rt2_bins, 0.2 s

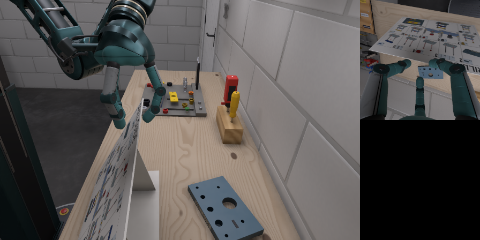R 437 -346 329, 3 -23 -97, 33 92 -20, 46, tips 0 -31 153, 27 16 152, -27 16 152. Base. Camera 514 -732 547, 4 86 -51, 100 -2 4

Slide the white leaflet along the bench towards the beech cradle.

0 128 128 128 128 128 128 176 128 128 128 128 128 128 128 128 128 128 128 128
